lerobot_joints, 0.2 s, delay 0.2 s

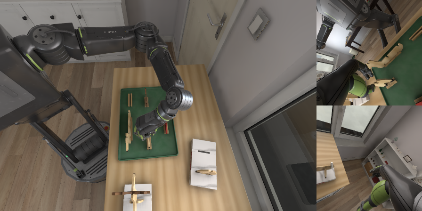R joints 88 28 -63 91 -124 95 -127, 577 -115 320, 0 0 -100, 100 0 0, 96, tips 15 -12 123, 21 106 124, 4 106 125, -13 107 122, -28 104 102. L joints 69 71 -71 95 122 -86 -111, 403 317 149, 21 -15 -97, 59 81 1, 19, tips 15 -30 125, 24 -64 126, 6 -64 125, -10 -40 66, -21 -39 60. Torso joints 452. Base. Camera 561 214 720, -35 33 -88, 65 76 3
{"right_j1.pos": 87.9, "right_j2.pos": 28.3, "right_j3.pos": -63.0, "right_j4.pos": 90.9, "right_j5.pos": -123.8, "right_j6.pos": 95.4, "right_j7.pos": -127.4, "right_grip.pos": 100, "right_thumb_x.pos": 14.9, "right_thumb_y.pos": -12.0, "right_thumb_z.pos": 123.1, "right_index_x.pos": 21.1, "right_index_y.pos": 105.6, "right_index_z.pos": 124.2, "right_middle_x.pos": 3.9, "right_middle_y.pos": 106.3, "right_middle_z.pos": 125.3, "right_ring_x.pos": -12.5, "right_ring_y.pos": 106.7, "right_ring_z.pos": 121.6, "right_little_x.pos": -28.2, "right_little_y.pos": 104.4, "right_little_z.pos": 102.2, "left_j1.pos": 68.6, "left_j2.pos": 71.2, "left_j3.pos": -71.3, "left_j4.pos": 94.8, "left_j5.pos": 122.0, "left_j6.pos": -85.7, "left_j7.pos": -110.7, "left_grip.pos": 20, "left_thumb_x.pos": 14.8, "left_thumb_y.pos": -30.0, "left_thumb_z.pos": 124.6, "left_index_x.pos": 23.8, "left_index_y.pos": -63.5, "left_index_z.pos": 125.9, "left_middle_x.pos": 6.5, "left_middle_y.pos": -64.1, "left_middle_z.pos": 125.5, "left_ring_x.pos": -9.7, "left_ring_y.pos": -40.0, "left_ring_z.pos": 66.1, "left_little_x.pos": -21.0, "left_little_y.pos": -39.1, "left_little_z.pos": 59.8, "t1.pos": 451.5, "forward.pos": 0.0, "left.pos": 0.0, "turn_left.pos": 0.0}

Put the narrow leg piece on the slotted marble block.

{"right_j1.pos": 87.9, "right_j2.pos": 28.3, "right_j3.pos": -63.0, "right_j4.pos": 90.9, "right_j5.pos": -123.8, "right_j6.pos": 95.4, "right_j7.pos": -127.4, "right_grip.pos": 100, "right_thumb_x.pos": 14.9, "right_thumb_y.pos": -12.0, "right_thumb_z.pos": 123.1, "right_index_x.pos": 21.1, "right_index_y.pos": 105.6, "right_index_z.pos": 124.2, "right_middle_x.pos": 3.9, "right_middle_y.pos": 106.3, "right_middle_z.pos": 125.3, "right_ring_x.pos": -12.6, "right_ring_y.pos": 106.7, "right_ring_z.pos": 121.6, "right_little_x.pos": -28.2, "right_little_y.pos": 104.3, "right_little_z.pos": 102.2, "left_j1.pos": 64.5, "left_j2.pos": 70.2, "left_j3.pos": -72.2, "left_j4.pos": 92.8, "left_j5.pos": 120.5, "left_j6.pos": -82.5, "left_j7.pos": -114.4, "left_grip.pos": 2, "left_thumb_x.pos": 14.9, "left_thumb_y.pos": -38.0, "left_thumb_z.pos": 124.6, "left_index_x.pos": 23.8, "left_index_y.pos": -52.5, "left_index_z.pos": 126.0, "left_middle_x.pos": 6.5, "left_middle_y.pos": -56.1, "left_middle_z.pos": 125.4, "left_ring_x.pos": -9.8, "left_ring_y.pos": -40.0, "left_ring_z.pos": 65.6, "left_little_x.pos": -20.8, "left_little_y.pos": -39.2, "left_little_z.pos": 59.9, "t1.pos": 451.5, "forward.pos": -0.2, "left.pos": -0.1, "turn_left.pos": 0.0}
